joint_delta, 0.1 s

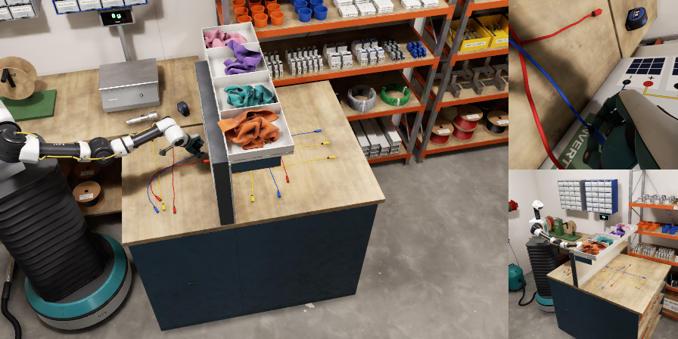R joints 57 13 40 23 -64 -90, 701 -368 84, 39 -45 -80, 45 85 -26, 1, tips 16 35 106, 19 57 108, 6 45 62, -10 44 56, -22 42 51. Torso joints 408. Base. Camera -52 -1787 1691, 41 54 -73, 78 -62 -3

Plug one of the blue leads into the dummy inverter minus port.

R539500427503529479499t502513493i503488492m500500500r500500500l500500500 B500500500
